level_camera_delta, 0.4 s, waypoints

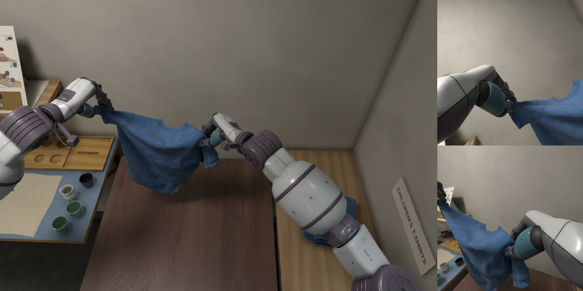R -69 790 716, -66 73 17, -7 -28 96, 0, tips 22 48 154, 31 64 156, 5 58 153. L -351 651 734, 21 80 56, -28 60 -75, 0, tips 20 -47 154, 31 -63 155, 6 -62 154. Base. Camera 1218, -2 75 66, 100 2 0

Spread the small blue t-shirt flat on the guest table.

R540460500512508474500t504536484i496474488m502492495 L500560500499499500500t506466485i497523489m501510495 B500500500
